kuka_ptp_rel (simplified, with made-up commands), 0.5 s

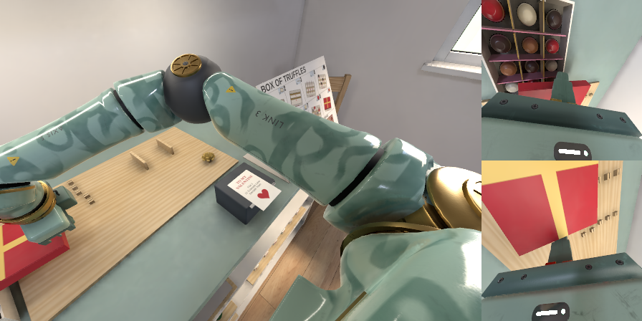R joints 117 -1 -111 77 -121 80 149, 613 45 870, 41 0 -91, 91 0 41, 0. L joints 93 49 -77 103 94 -98 -6, 615 245 873, 41 1 -91, 91 0 41, 0. Torso joints 201. Base. Head -46 42. Camera 188 -61 1240, 51 -54 -67, -72 -69 0

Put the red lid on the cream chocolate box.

R: PTP_REL {A1 -0.05, A2 0.03, A3 0.00, A4 -0.06, A5 0.02, A6 -0.05, A7 -0.06}
L: PTP_REL {A1 0.00, A2 -0.09, A3 -0.02, A4 -0.11, A5 -0.01, A6 -0.01, A7 -0.02}
SET_base({forward -7.9, left 15.9, turn_left 2.58})
